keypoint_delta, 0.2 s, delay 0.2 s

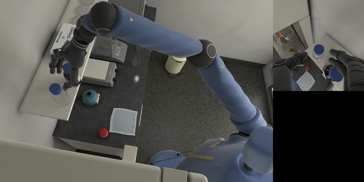R -258 682 369, -51 79 -34, -56 0 83, 68, tips 0 -46 176, 15 44 178, -15 44 178. Camera 2285, 8 90 42, 100 -8 0

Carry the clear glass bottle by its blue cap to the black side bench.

R484525490497500504503500496t500502500i500499501m500499501
